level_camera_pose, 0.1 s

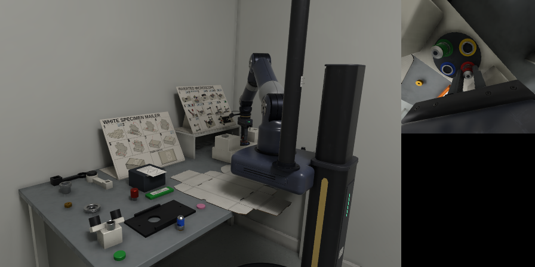R 273 399 1655, 0 100 0, -30 0 95, 23. Base. Camera 1265, 0 22 97, 100 -2 0
R568600664500600500470500595023 B500500500

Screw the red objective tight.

R568600664501600500489500599000
